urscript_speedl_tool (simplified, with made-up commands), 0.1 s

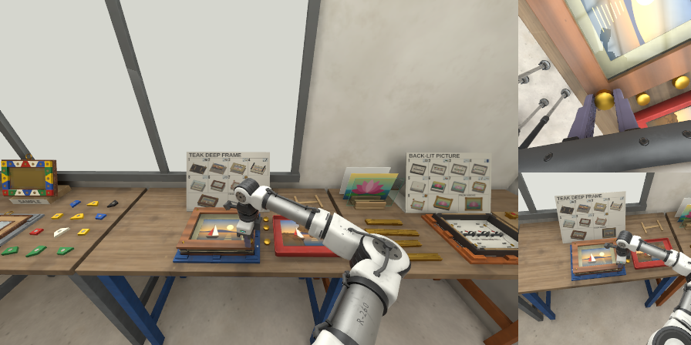R -36 557 451, 0 100 -1, 26 1 97, 26. Base. Camera 628, 0 51 86, 100 0 0

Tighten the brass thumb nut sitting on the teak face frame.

speedl(in_tool([0.000, 0.000, 0.000, 0.01, 0.01, 2.14]), a=5)
rq_move(207)
set_base([0.000, 0.000, 0.00])
